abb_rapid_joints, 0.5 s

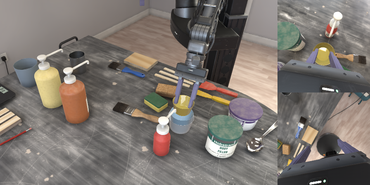R joints -47 20 -4 97 -13 77 48, 389 43 1063, 0 0 -100, 0 -100 0, 110. L joints 71 11 9 105 -17 21 3, 320 696 880, 26 36 -90, 81 -58 0, 45. Torso joints 521. Camera 591 1384 1502, -11 -77 -62, -99 14 0
T_ROB_R: MoveAbsJ [-47.1,19.9,-4.2,97.0,-13.4,77.5,47.5], vmax, fine, tool0;
T_ROB_R: g_MoveTo 110.0;
T_ROB_L: MoveAbsJ [70.6,10.8,9.5,105.1,-16.8,21.3,3.0], vmax, fine, tool0;
T_ROB_L: g_MoveTo 44.7;
Set_torso [521.0];

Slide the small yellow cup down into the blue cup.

T_ROB_L: MoveAbsJ [71.7,16.8,9.7,105.9,-24.0,14.9,9.0], vmax, fine, tool0;
T_ROB_L: g_MoveTo 50.5;
